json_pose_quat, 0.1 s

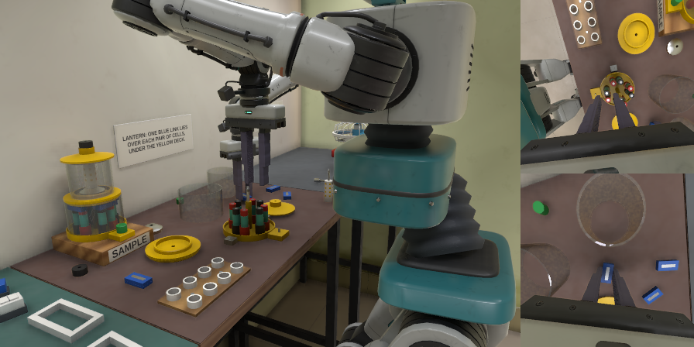R 499 -182 25, 0 1 -100, -41 -91 0, 24. L 338 18 141, 0 0 -100, 100 -5 0, 29. Base. Camera -83 740 367, 48 -84 -25, -87 -49 -2
{"right": {"position": [0.499, -0.182, 0.025], "rotation": [0.002, -0.978, 0.209, 0.000], "gripper": 0.024}, "left": {"position": [0.338, 0.018, 0.141], "rotation": [0.002, 0.726, 0.688, -0.001], "gripper": 0.029}, "base": [0.000, 0.000, 0.000]}

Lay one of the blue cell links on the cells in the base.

{"right": {"position": [0.487, -0.168, 0.058], "rotation": [0.002, -0.984, 0.179, 0.001], "gripper": 0.021}, "left": {"position": [0.346, 0.045, 0.163], "rotation": [-0.001, 0.777, 0.629, 0.002]}}
